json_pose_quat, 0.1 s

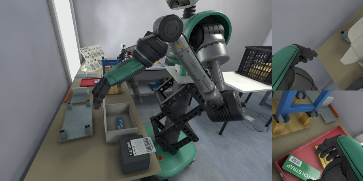R 469 -352 78, 2 2 -100, 77 64 2, 56, tips 15 11 124, 21 82 126, 4 83 126, -13 82 122, -27 85 109. L 382 449 302, 0 0 -100, -100 0 0, 96, tips 15 12 123, 21 -106 124, 4 -106 125, -13 -107 122, -28 -104 102. Base. Camera 361 753 501, -7 -88 -47, -100 6 4
{"right": {"position": [0.469, -0.352, 0.078], "rotation": [0.004, 0.424, 0.906, 0.010], "gripper": 0.056, "thumb": [0.015, 0.011, 0.124], "index": [0.021, 0.082, 0.126], "middle": [0.004, 0.083, 0.126], "ring": [-0.013, 0.082, 0.122], "little": [-0.027, 0.085, 0.109]}, "left": {"position": [0.382, 0.449, 0.302], "rotation": [0.001, 0.707, -0.707, 0.000], "gripper": 0.096, "thumb": [0.015, 0.012, 0.123], "index": [0.021, -0.106, 0.124], "middle": [0.004, -0.106, 0.125], "ring": [-0.013, -0.107, 0.122], "little": [-0.028, -0.104, 0.102]}, "base": [0.000, 0.000, 0.000]}

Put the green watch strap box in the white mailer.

{"right": {"position": [0.469, -0.351, 0.055], "gripper": 0.057, "ring": [-0.013, 0.083, 0.122]}, "left": {"position": [0.382, 0.448, 0.302]}}
